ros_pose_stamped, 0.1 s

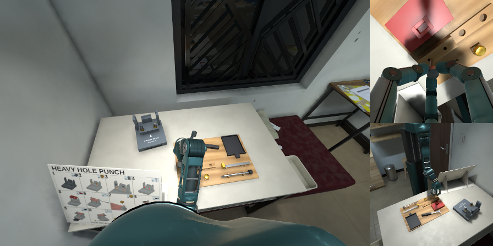R 382 -178 105, 0 -3 -100, -100 -8 1, 13, tips 0 -13 152, 15 8 152, -13 8 152. Base. Head -26 50. Camera 99 -34 775, 58 -29 -77, -44 -90 0
pose: {position: {x: 0.3824, y: -0.1779, z: 0.1047}, orientation: {x: 0.734, y: -0.679, z: 0.011, w: 0.013}}
gripper: {position: 0.0135}
thumb: {thumb_x: 0.0000, thumb_y: -0.0131, thumb_z: 0.1519}
index: {index_x: 0.0147, index_y: 0.0085, index_z: 0.1522}
middle: {middle_x: -0.0131, middle_y: 0.0075, middle_z: 0.1521}
base: {forward: 0.0000, left: 0.0000, turn_left: 0.000}
head: {pan: -0.461, tilt: 0.874}

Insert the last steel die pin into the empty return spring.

pose: {position: {x: 0.3852, y: -0.2045, z: 0.1187}, orientation: {x: 0.761, y: -0.644, z: 0.035, w: 0.065}}
gripper: {position: 0.0000}
thumb: {thumb_x: 0.0000, thumb_y: 0.0012, thumb_z: 0.1447}
index: {index_x: -0.0038, index_y: -0.0022, index_z: 0.1408}
middle: {middle_x: 0.0053, middle_y: -0.0031, middle_z: 0.1408}
